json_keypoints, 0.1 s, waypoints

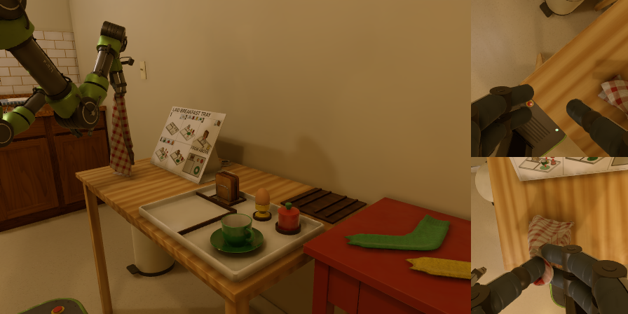R 504 116 1112, 15 6 -99, -1 -100 -6, 0, tips 0 -11 144, 12 1 146, -12 1 145. L 408 324 932, 10 0 -99, 69 -72 7, 30, tips 0 25 146, 12 -23 146, -12 -23 146. Base. Camera -33 -1179 1201, 64 72 -27, 74 -67 -2
{"right": {"points": [485.9, 108.4, 1230.6, 503.7, 125.7, 1112.8, 503.4, 105.7, 1111.5], "thumb": [0.0, -10.9, 143.7], "index": [11.5, 1.5, 145.5], "middle": [-11.5, 1.1, 145.4]}, "left": {"points": [395.7, 324.2, 1051.4, 425.5, 305.8, 933.8, 390.5, 342.0, 930.2], "thumb": [0.0, 24.5, 145.7], "index": [11.5, -22.8, 146.2], "middle": [-11.5, -23.3, 146.3]}, "base": [0.0, 0.0, 0.000]}

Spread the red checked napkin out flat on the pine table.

{"right": {"points": [486.1, 61.1, 1158.1, 503.6, 77.4, 1040.1, 503.4, 57.4, 1039.0], "thumb": [0.0, 1.3, 138.7], "index": [11.5, -8.5, 140.5], "middle": [-11.5, -8.2, 140.9]}, "left": {"points": [395.5, 324.1, 1051.3, 425.0, 306.1, 933.7, 390.6, 341.7, 930.1], "thumb": [0.0, 24.4, 145.0], "index": [11.5, -22.7, 146.2], "middle": [-11.5, -23.5, 146.3]}, "base": [0.1, 0.7, -0.001]}
